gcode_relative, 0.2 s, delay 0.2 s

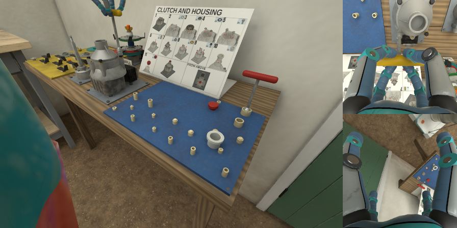R 383 -249 1301, 0 0 -100, 0 100 0, 126, tips 0 -73 123, 72 0 123, 0 72 123, -72 0 123. L 369 577 1060, 0 1 -100, -80 59 0, 18, tips 0 15 122, 16 0 122, 0 -17 122, -16 0 122. Base. Head 47 37. Camera 135 64 1089, 54 58 -61, 73 -68 0

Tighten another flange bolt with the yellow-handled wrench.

T2 G91 G1 X0.0 Y0.8 Z-1.6 A0.0 B0.0 C0.0 S3.8
